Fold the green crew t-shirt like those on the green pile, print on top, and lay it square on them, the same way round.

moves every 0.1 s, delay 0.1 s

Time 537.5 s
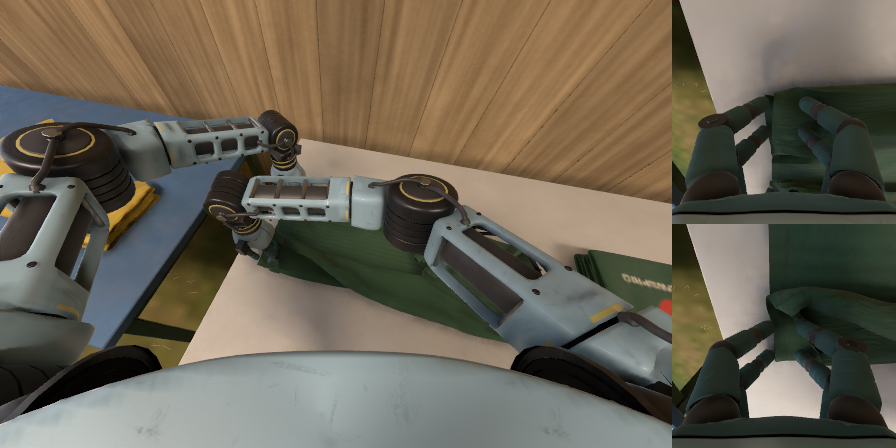C558 R455629313500600500596500474019t519485632i519520631m481519631r481482631e530566299 L469629357500600500596500474028t519522631i519478631m481478631r481524631e418550305 E500558

Rt500506500m500494500r500505500 Lt500495500i500505500m500505500r500495500
Rt500507500i500494500m500494500r500505500 Lt500495500i500505500m500505500r500495500
Rt500507500i500494500m500494500r500505500 Lt500495500i500505500m500505500r500501500
Rt500507500i500494500m500494500r500505500 Lt500495500i500505500m500505500
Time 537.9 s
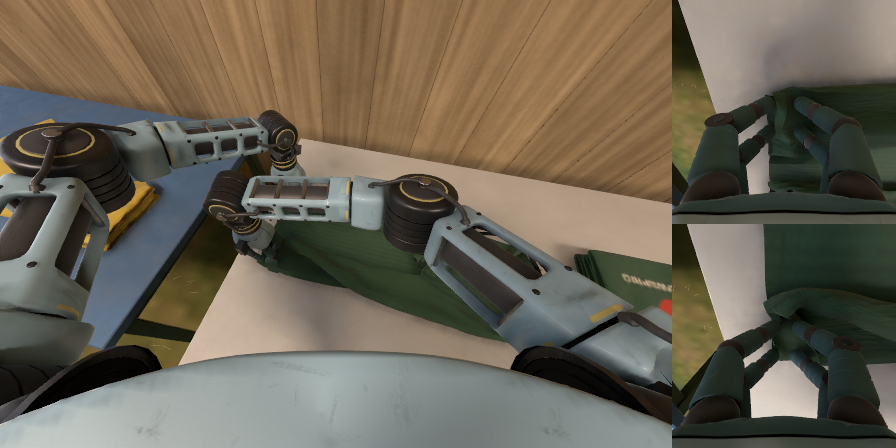C558 R455629313500600500596500474009t519491632i519516631m481513631r481487631e530566299 L469629357500600500596500474018t519518631i519483631m481483631r481519631e418550305 E500558

Rt500507500i500494500m500494500r500505500 Lt500494500i500505500m500505500
Rt500505499i500494500m500494500r500505500 Lt500494500i500505500m500505500
Ri500494500m500494500r500506500 Lt500494500i500505500m500505500
Ri500493499m500493499r500506499 Lt500493499i500506500m500505500
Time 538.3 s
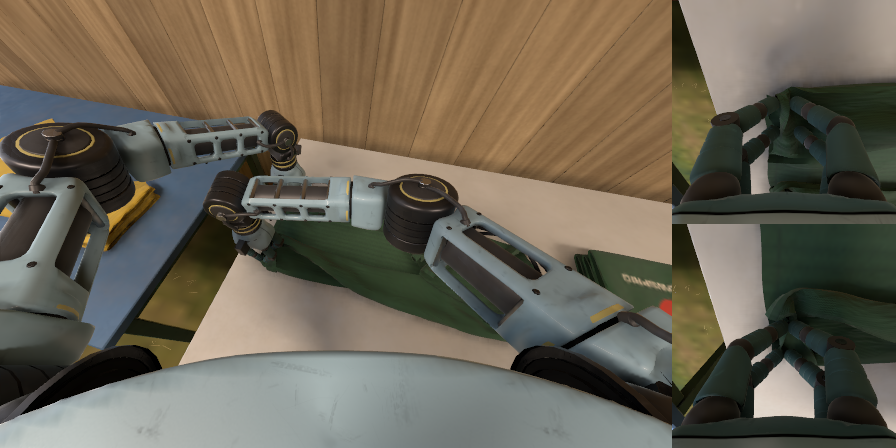C558 R455628313500600500596500474000t519498632i519512632m481508632r481492632e530566299 L469629357500600500596500474009t519513632i519488631m481488631r481520630e418550305 E500558

Ri500492499m500492499r500508499 Lt500498499i500507499m500505500
Ri500492499m500495498r500504498 Li500507499m500505500
Ri500492499 Li500508499m500505500
Ri500491499 Li500508499m500505500
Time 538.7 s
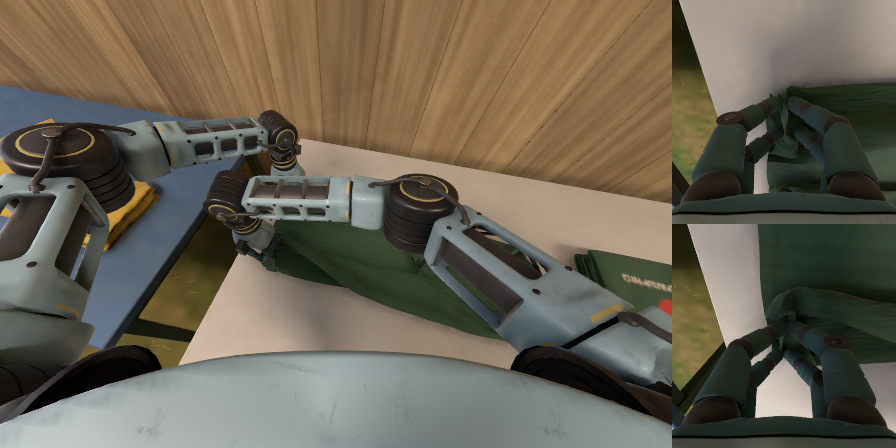C558 R455628313500600500596500474000t519497632i519510633m481507634r481492633e530566299 L469629357500600500596500474004t519511632i519491632m481494631r481520630e418550305 E500558

Rt500511495i500484492m500482491r500518492 Li500508499m500505500
Rt500522487i500468479m500466478r500533479 Lt500490496i500515492m500512494r500488497
Rt500530477i500458463m500455462r500545463 Lt500478489i500530479m500527481r500471487
Rt500530477i500457463m500454460r500545461 Lt500469480i500541463m500536466r500459474
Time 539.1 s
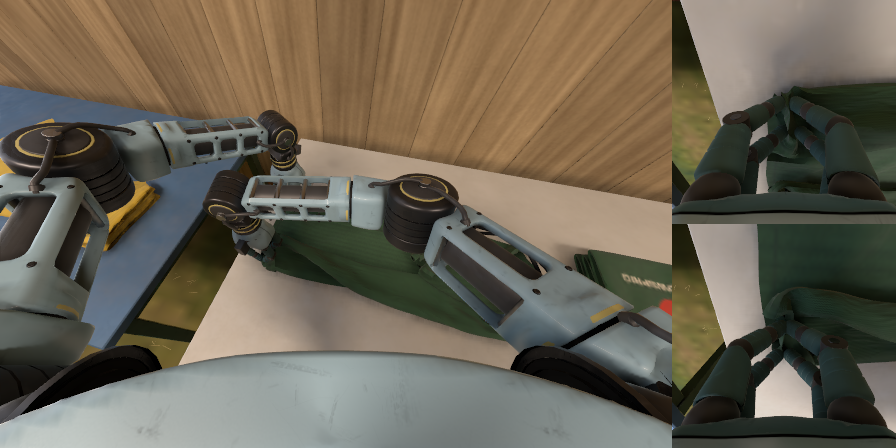C558 R455628313500600500596500474000t519498632i519508633m481507633r481492633e530566299 L469628357500600500596500474001t519512632i519494633m481499631r481520630e418550305 E500558

Ri500457463 Lt500469480i500542462m500536466r500459473
Li500541463r500460473
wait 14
R504493498 L503493498
R508485496 L507485497
R514479494 L513479496
